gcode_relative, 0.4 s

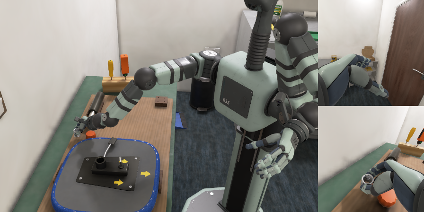R 591 -514 65, 57 -33 -76, -50 -87 0, 26, tips 13 15 104, 18 53 105, 4 54 105, -11 48 102. L 434 309 469, 75 -47 -47, -61 -76 -23, 81, tips 13 10 103, 18 -89 104, 3 -89 105, -11 -90 102. Base. Camera 944 594 992, -49 -65 -58, -81 59 2

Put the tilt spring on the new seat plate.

T1 G91 G1 X-6.8 Y72.5 Z38.9 A0.1 B0.0 C12.0 S10.8
T2 G91 G1 X-0.2 Y0.1 Z0.1
